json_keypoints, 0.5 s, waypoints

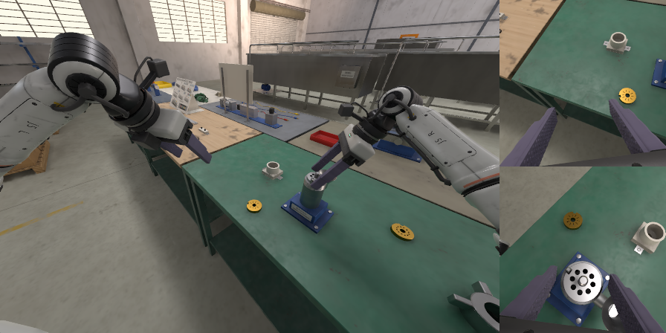R 614 -35 166, 0 48 -88, 100 1 0, 81. L 467 300 260, 59 0 -81, 0 -100 0, 82. Camera 153 29 488, 78 27 -57, 32 -95 0
{"right": {"points": [614.1, -92.5, 271.3, 563.3, -35.9, 165.7, 664.1, -34.9, 165.8]}, "left": {"points": [396.4, 299.9, 356.7, 467.3, 249.1, 259.8, 467.2, 351.1, 260.0]}}

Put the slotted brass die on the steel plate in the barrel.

{"right": {"points": [602.7, -106.5, 319.8, 556.8, -45.0, 214.7, 657.3, -52.1, 214.9]}, "left": {"points": [423.8, 282.3, 334.4, 479.1, 219.0, 234.8, 501.2, 318.6, 235.9]}}
